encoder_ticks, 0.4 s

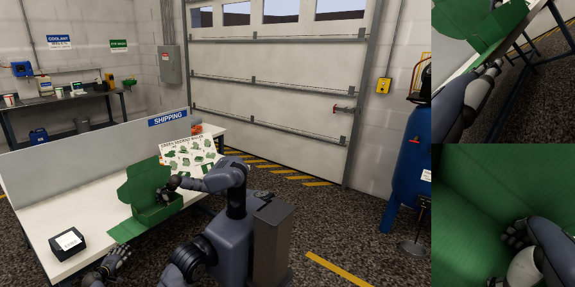R joints 69 19 -60 81 39 -82 47, 668 -70 817, 1 1 -100, 100 6 1, 60, tips 15 9 124, 21 84 125, 4 84 125, -13 85 121, -27 86 109. L joints 3 53 -3 100 102 -53 -56, 505 299 727, 27 -35 -89, -55 70 -45, 29, tips 55 -104 74, 27 -144 97, 5 -153 102, -18 -145 97, -40 -123 85. Torso joints 528. Base. Camera -471 621 1739, 65 -65 -38, -71 -70 -2
2833,2269,1364,2969,2487,1116,2578,60,15,9,124,21,84,125,4,84,125,-13,85,121,-27,86,109,2081,2649,2016,3189,3212,1449,1406,29,55,-104,74,27,-144,97,5,-153,102,-18,-145,97,-40,-123,85,528,0,0,2048

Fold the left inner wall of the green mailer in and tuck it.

2824,2269,1358,2964,2484,1124,2577,60,15,9,124,21,84,126,5,85,126,-13,84,121,-27,86,109,2168,2681,1988,3235,3181,1434,1530,30,55,-105,74,26,-143,96,5,-153,102,-18,-145,97,-40,-123,85,527,0,0,2048
